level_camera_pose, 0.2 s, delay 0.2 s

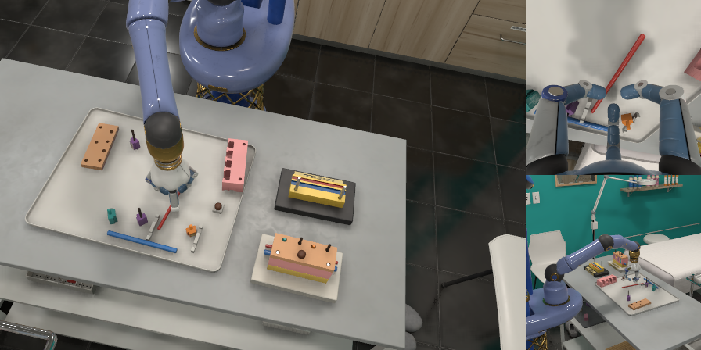R -127 965 567, 2 100 0, 95 -2 -33, 24, tips 0 -20 132, 17 10 133, -17 10 133. Base. Camera 1805, 8 83 55, 100 -9 0
R468741392502600500595498467024t500500500i500500500m500500500 B500500500

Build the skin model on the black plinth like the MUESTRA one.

R468745392501600499595499467019t500501500i499499500m501499500
